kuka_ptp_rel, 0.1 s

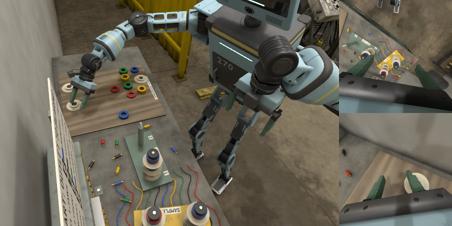R joints 103 49 -101 58 -75 32 -15, 710 -429 896, 62 19 -76, 29 -96 -1, 56. L joints 141 39 -87 78 -71 115 -136, 507 267 1259, 0 0 -100, 0 100 0, 110. Torso joints 451. Base. Camera 1006 407 1755, -51 -44 -74, -72 69 9

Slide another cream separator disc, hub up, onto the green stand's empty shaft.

R: PTP_REL {A1 0.03, A2 -0.14, A3 -0.06, A4 -0.09, A5 -0.07, A6 0.03, A7 0.11}
L: PTP_REL {A1 -0.07, A2 0.05, A3 -0.03, A4 -0.14, A5 -0.07, A6 -0.02, A7 -0.21}
SET_base({forward -1.7, left -11.9, turn_left 0.00})
